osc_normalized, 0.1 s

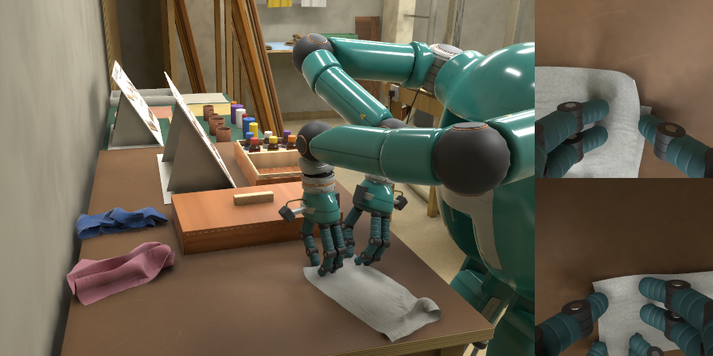R 379 45 19, 32 16 -93, -27 96 8, 23, tips 0 -21 146, 12 19 146, -12 20 146. L 458 56 18, -5 7 -100, 23 -97 -8, 22, tips 0 20 145, 12 -19 146, -12 -20 147. Base. Camera 784 855 502, -25 -91 -34, -96 27 0

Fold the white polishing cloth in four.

[0.003, 0.012, 0.000, 0.000, 0.000, 0.000, 0.77, 0.000, 0.000, 0.000, 0.000, 0.000, 0.000, 0.000, 0.000, 0.000, -0.003, 0.014, 0.000, 0.000, 0.000, 0.000, 0.78, 0.000, -0.006, 0.000, 0.000, 0.000, 0.000, 0.000, 0.000, 0.000, 0.000, 0.000, 0.000]
